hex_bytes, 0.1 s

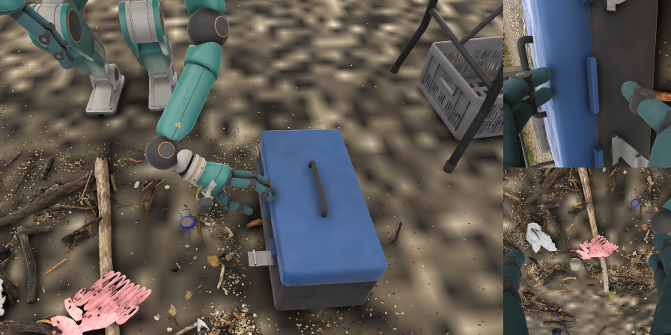R -391 402 602, 0 100 0, 100 0 9, 126, tips 0 -75 146, 12 74 147, -12 74 147. L 13 742 555, 84 52 -15, -52 85 8, 72, tips 0 45 145, 12 -44 147, -12 -44 147. Camera 908, 0 75 66, 100 0 0

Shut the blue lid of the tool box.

8008008008008008000008008008008008008008008008007FE7FB7FD8008008006E8800800800800800800800800800
